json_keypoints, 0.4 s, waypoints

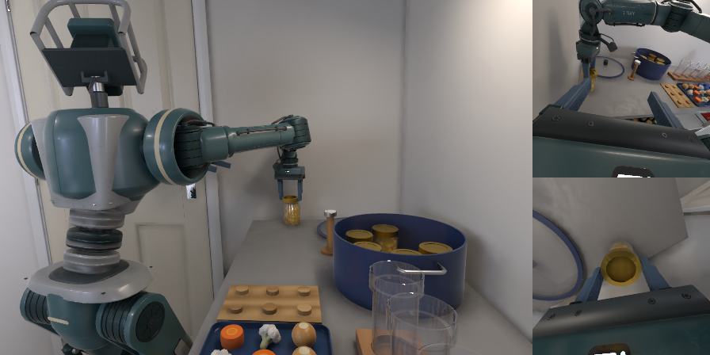R 572 -328 111, 1 0 -100, 6 100 0, 65. L 454 -92 244, -2 -97 -24, -100 2 1, 100. Base. Camera -573 -652 392, 93 34 -17, 34 -94 -4
{"right": {"points": [571.3, -327.3, 231.1, 569.6, -370.0, 111.2, 575.1, -285.0, 111.0]}, "left": {"points": [457.1, 24.5, 272.8, 394.6, -91.0, 245.3, 514.2, -93.3, 243.6]}, "base": [0.0, 0.0, 0.000]}

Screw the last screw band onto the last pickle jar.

{"right": {"points": [572.0, -328.0, 221.1, 569.9, -365.5, 100.9, 574.7, -289.5, 101.2]}, "left": {"points": [457.1, 24.5, 272.8, 394.6, -91.0, 245.4, 514.2, -93.3, 243.5]}, "base": [-0.1, -0.1, 0.000]}
